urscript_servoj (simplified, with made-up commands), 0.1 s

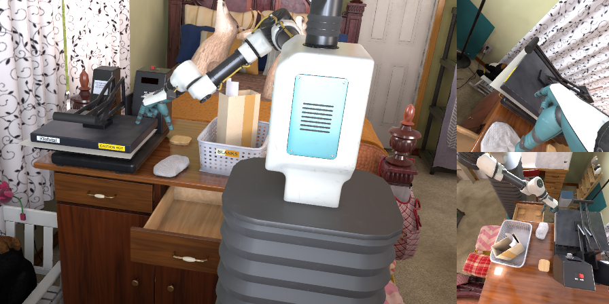R joints -39 106 103 31 -25 69, 477 -516 333, 5 -22 -97, 100 -4 6, 72, tips 15 -12 123, 16 105 124, 6 44 74, -10 40 67, -22 39 60. Torso joints 439. Camera 33 913 829, 12 -92 -36, -99 -16 7
servoj([-0.6788, 1.8489, 1.7988, 0.5432, -0.4435, 1.2070])
rq_move(64)
set_thumb([0.015, -0.012, 0.123])
set_index([0.016, 0.105, 0.124])
set_middle([0.006, 0.044, 0.074])
set_ring([-0.010, 0.040, 0.067])
set_little([-0.022, 0.039, 0.060])
set_torso([0.439])

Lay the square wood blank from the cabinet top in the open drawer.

servoj([-0.6687, 1.8124, 1.7102, 0.6478, -0.4413, 1.0314])
set_index([0.016, 0.106, 0.124])
set_ring([-0.010, 0.040, 0.066])
set_little([-0.021, 0.039, 0.059])
